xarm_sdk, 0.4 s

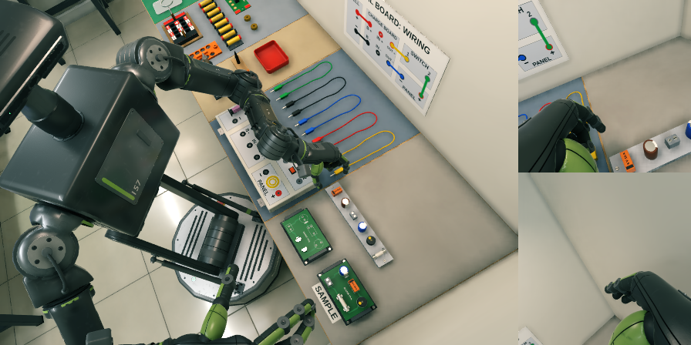R 465 -174 1278, 20 90 -39, 98 -16 13, 96, tips 15 -12 123, 21 106 124, 4 106 125, -13 107 122, -28 104 102. L 476 167 889, 24 -24 -94, -71 -71 0, 44, tips 15 -6 124, 16 -87 125, 6 -43 75, -10 -40 67, -21 -39 60. Camera 558 -192 1749, -30 34 -89, 94 29 -20
right.set_servo_cartesian([465.1, -174.1, 1278.0, 161.1, -65.8, 98.1])
right.set_gripper_position(850)
right.move_thumb(14.9, -12.0, 123.1)
right.move_index(21.1, 105.6, 124.2)
right.move_middle(3.9, 106.3, 125.3)
right.move_ring(-12.5, 106.7, 121.6)
right.move_little(-28.1, 104.3, 102.2)
left.set_servo_cartesian([475.9, 166.6, 888.7, 179.8, -19.8, -44.8])
left.set_gripper_position(388)
left.move_thumb(15.2, -6.5, 124.4)
left.move_index(15.6, -87.1, 125.4)
left.move_middle(5.8, -43.5, 74.8)
left.move_ring(-9.8, -39.6, 66.5)
left.move_little(-21.0, -39.1, 60.0)

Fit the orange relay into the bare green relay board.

right.set_servo_cartesian([465.0, -173.7, 1278.1, 161.0, -65.8, 98.2])
left.set_servo_cartesian([481.4, 161.3, 871.7, 179.8, -19.8, -44.8])
left.set_gripper_position(364)
left.move_thumb(15.2, -8.2, 124.4)
left.move_index(14.6, -85.7, 125.5)
left.move_middle(5.8, -43.5, 73.3)
left.move_ring(-9.8, -40.6, 65.0)
left.move_little(-20.9, -39.1, 59.0)
